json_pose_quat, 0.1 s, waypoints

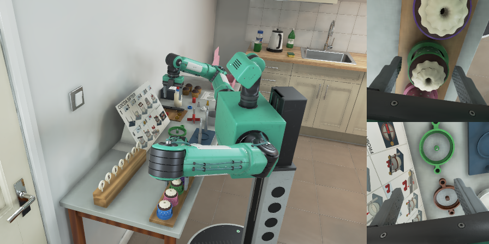R 328 -468 243, 1 0 -100, -92 40 -1, 77. L 353 76 51, 0 1 -100, -92 40 1, 77. Camera 483 1141 930, -12 -88 -47, -99 12 4
{"right": {"position": [0.328, -0.468, 0.243], "rotation": [0.004, -0.548, 0.836, -0.003], "gripper": 0.077}, "left": {"position": [0.353, 0.076, 0.051], "rotation": [0.001, -0.550, 0.835, 0.006], "gripper": 0.077}}

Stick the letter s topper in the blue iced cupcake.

{"right": {"position": [0.328, -0.469, 0.243], "rotation": [0.005, -0.546, 0.838, 0.001]}, "left": {"position": [0.356, 0.075, 0.085], "rotation": [0.001, -0.550, 0.835, 0.004]}}
